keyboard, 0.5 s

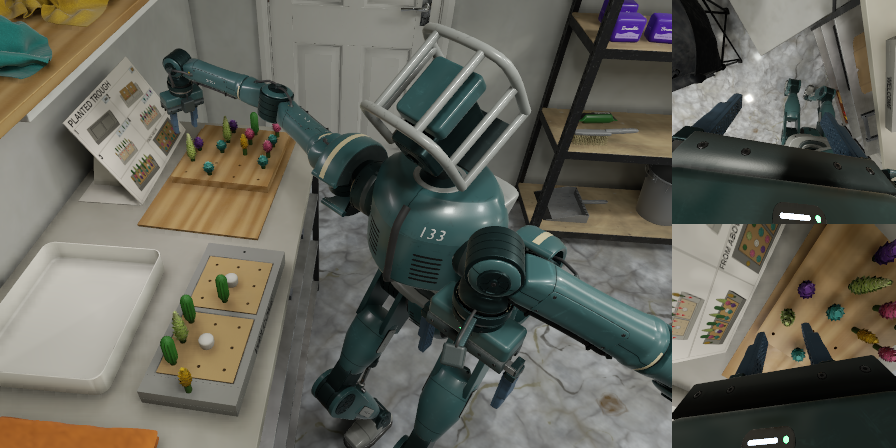R -433 796 1342, -10 99 13, 77 0 64, 48. L 182 608 397, 0 100 0, -70 0 71, 110. Base. Camera 960, 1 66 75, 100 -2 0

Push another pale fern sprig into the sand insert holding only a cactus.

R> f5 w9
